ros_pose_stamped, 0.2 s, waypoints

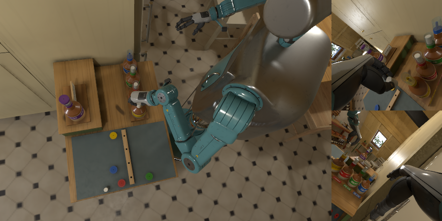R 354 -201 332, 33 34 -88, 62 63 48, 96, tips 15 -12 123, 21 106 124, 4 106 125. L 332 256 283, 0 1 -100, -91 -41 -1, 13, tips 15 -31 124, 25 -58 126, 6 -60 125. Base. Camera 165 535 1194, 4 -33 -94, -83 -54 15
right_pose: {position: {x: 0.3539, y: -0.2014, z: 0.3318}, orientation: {x: 0.368, y: 0.897, z: 0.228, w: 0.092}}
right_gripper: {position: 0.0960}
right_thumb: {thumb_x: 0.0150, thumb_y: -0.0121, thumb_z: 0.1231}
right_index: {index_x: 0.0212, index_y: 0.1057, index_z: 0.1242}
right_middle: {middle_x: 0.0041, middle_y: 0.1064, middle_z: 0.1253}
left_pose: {position: {x: 0.3320, y: 0.2564, z: 0.2826}, orientation: {x: -0.840, y: 0.543, z: 0.002, w: 0.006}}
left_gripper: {position: 0.0131}
left_thumb: {thumb_x: 0.0149, thumb_y: -0.0308, thumb_z: 0.1241}
left_index: {index_x: 0.0246, index_y: -0.0579, index_z: 0.1257}
left_middle: {middle_x: 0.0061, middle_y: -0.0600, middle_z: 0.1255}
base: {forward: 0.0000, left: 0.0000, turn_left: 0.000}

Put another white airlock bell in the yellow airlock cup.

right_pose: {position: {x: 0.3538, y: -0.2015, z: 0.3316}, orientation: {x: 0.368, y: 0.897, z: 0.228, w: 0.092}}
right_thumb: {thumb_x: 0.0150, thumb_y: -0.0120, thumb_z: 0.1231}
right_index: {index_x: 0.0212, index_y: 0.1056, index_z: 0.1243}
right_middle: {middle_x: 0.0040, middle_y: 0.1063, middle_z: 0.1253}
left_pose: {position: {x: 0.3459, y: 0.2296, z: 0.2926}, orientation: {x: -0.837, y: 0.547, z: -0.002, w: 0.002}}
left_gripper: {position: 0.0002}
left_thumb: {thumb_x: 0.0159, thumb_y: -0.0414, thumb_z: 0.1211}
left_index: {index_x: 0.0232, index_y: -0.0527, index_z: 0.1245}
left_middle: {middle_x: 0.0060, middle_y: -0.0553, middle_z: 0.1236}
